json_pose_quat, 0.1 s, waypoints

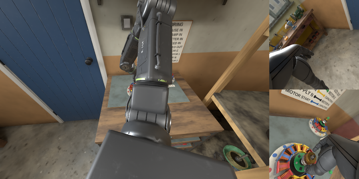R 194 -629 974, -1 0 -100, -67 -74 1, 28, tips 13 12 104, 12 67 106, 6 37 62, -8 34 55, -18 33 50. L 504 263 1066, 0 0 -100, -100 0 0, 81, tips 13 10 103, 18 -89 104, 3 -90 105, -11 -90 102, -24 -88 86. Base. Head -75 43. Camera 74 -81 1405, 19 -71 -68, -97 -26 0
{"right": {"position": [0.194, -0.629, 0.974], "rotation": [0.004, 0.933, -0.361, -0.004], "gripper": 0.028, "thumb": [0.013, 0.012, 0.104], "index": [0.012, 0.067, 0.106], "middle": [0.006, 0.037, 0.062], "ring": [-0.008, 0.034, 0.055], "little": [-0.018, 0.033, 0.050]}, "left": {"position": [0.504, 0.263, 1.066], "rotation": [0.001, 0.707, -0.707, -0.001], "gripper": 0.081, "thumb": [0.013, 0.010, 0.103], "index": [0.018, -0.089, 0.104], "middle": [0.003, -0.090, 0.105], "ring": [-0.011, -0.090, 0.102], "little": [-0.024, -0.088, 0.086]}, "base": [0.000, 0.000, 0.000], "head": [-1.310, 0.751]}

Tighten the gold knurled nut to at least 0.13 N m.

{"right": {"position": [0.193, -0.627, 0.974], "rotation": [0.004, 0.989, -0.150, -0.003], "little": [-0.017, 0.033, 0.049]}, "left": {"position": [0.504, 0.262, 1.066], "rotation": [0.000, 0.707, -0.707, 0.000]}, "base": [0.000, 0.000, -0.001], "head": [-1.294, 0.751]}
